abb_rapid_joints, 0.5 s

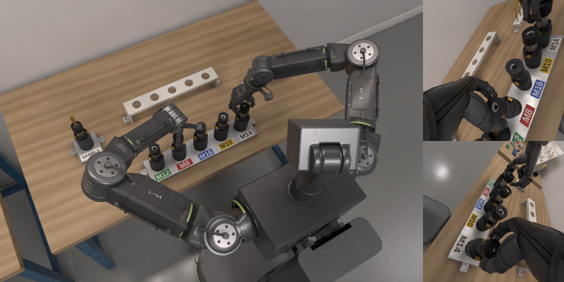R joints 108 43 -119 110 102 -52 -13, 462 -131 154, -9 -29 -95, 28 91 -31, 43, tips 13 11 105, 20 67 106, 5 67 105, -9 34 54, -18 33 48. L joints 113 43 -124 116 82 -54 51, 464 135 154, -28 13 -95, -87 39 31, 42, tips 13 -12 105, 20 -67 105, 5 -67 105, -8 -34 54, -18 -32 48. Torso joints 774. Base. Camera -79 367 1284, 38 -26 -89, -48 -87 5
T_ROB_R: MoveAbsJ [108.0,43.1,-118.6,109.6,101.7,-52.0,-13.3], vmax, fine, tool0;
T_ROB_R: g_MoveTo 42.8;
T_ROB_R: Set_thumb [12.9,11.4,104.5];
T_ROB_R: Set_index [20.2,66.9,105.7];
T_ROB_R: Set_middle [5.4,66.7,105.3];
T_ROB_R: Set_ring [-8.7,34.1,53.8];
T_ROB_R: Set_little [-18.1,32.6,48.2];
T_ROB_L: MoveAbsJ [113.1,42.5,-124.1,116.4,81.7,-53.5,50.9], vmax, fine, tool0;
T_ROB_L: g_MoveTo 42.4;
T_ROB_L: Set_thumb [12.6,-11.7,104.7];
T_ROB_L: Set_index [20.0,-66.7,105.1];
T_ROB_L: Set_middle [5.2,-66.7,105.3];
T_ROB_L: Set_ring [-8.3,-33.5,53.9];
T_ROB_L: Set_little [-17.6,-32.1,48.1];
Set_torso [774.0];
Set_base [0.0,0.0,0.0];

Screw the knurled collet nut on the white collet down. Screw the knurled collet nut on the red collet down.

T_ROB_R: MoveAbsJ [102.8,35.7,-112.9,98.3,119.1,-74.7,-96.1], vmax, fine, tool0;
T_ROB_R: g_MoveTo 42.9;
T_ROB_R: Set_thumb [12.2,11.3,104.5];
T_ROB_R: Set_index [20.2,66.3,105.7];
T_ROB_R: Set_ring [-8.7,33.8,55.3];
T_ROB_R: Set_little [-18.1,32.5,49.5];
T_ROB_L: MoveAbsJ [115.0,33.1,-125.6,115.7,83.4,-73.9,127.8], vmax, fine, tool0;
T_ROB_L: g_MoveTo 42.8;
T_ROB_L: Set_thumb [12.5,-11.5,104.7];
T_ROB_L: Set_index [20.0,-66.3,105.2];
T_ROB_L: Set_middle [5.2,-66.8,105.2];
T_ROB_L: Set_ring [-8.3,-33.6,54.9];
T_ROB_L: Set_little [-17.6,-32.1,49.1];
Set_base [0.1,0.0,0.0];
